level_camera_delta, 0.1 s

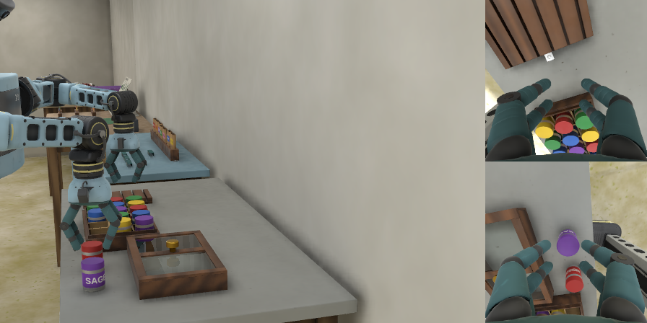R -309 397 1221, 0 100 0, -100 0 -10, 43, tips 19 -29 131, 19 30 131, -19 29 131, -19 -29 131. L -350 396 1818, 0 100 0, 100 0 -8, 43, tips 19 29 131, 19 -30 131, -19 -29 131, -19 29 131. Base. Camera 502, 0 19 98, 100 1 0

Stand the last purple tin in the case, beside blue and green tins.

R499503500t500500500i500500500m500500500r500500500 L499500500500500500501t500500500i500500500m500500500r500500500 B500500500
